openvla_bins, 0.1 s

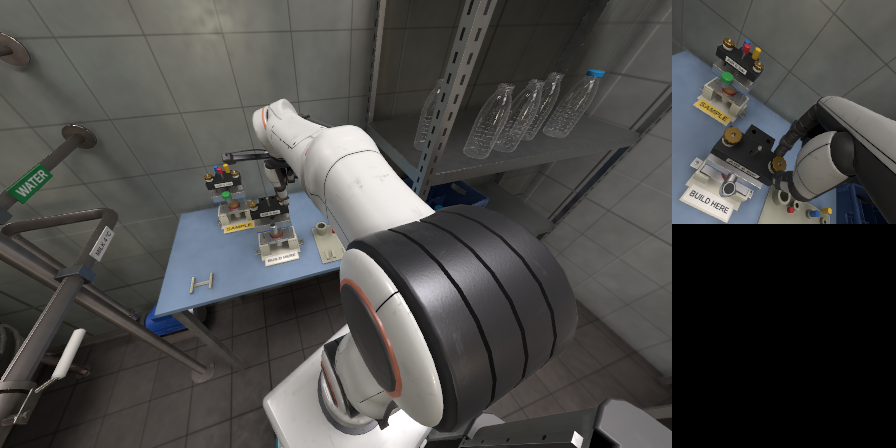R -169 -88 701, 0 71 70, -30 -67 68, 8, tips 14 45 177, 28 85 179, 9 63 98, -14 58 88, -31 58 79. Base. Camera 1461, 0 -71 -70

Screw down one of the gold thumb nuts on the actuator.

128 128 128 128 128 128 1 129 128 128 128 128 128 128 128 128 128 128 128 128 128 128 128 128 128
